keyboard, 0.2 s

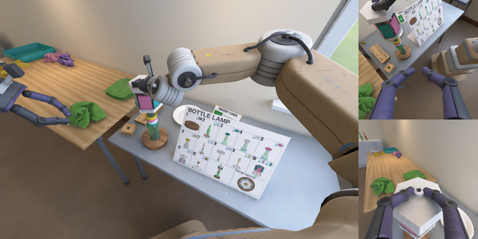R -136 281 498, -45 33 83, 88 1 48, 17, tips 0 -16 145, 0 17 146. L -329 280 289, 59 79 19, 29 1 -96, 13, tips 0 15 146, 0 -14 147. Base. Head -20 45. Camera 678, 0 71 71, 100 0 0

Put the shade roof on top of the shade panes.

R> f10 s1 x15 L> x1
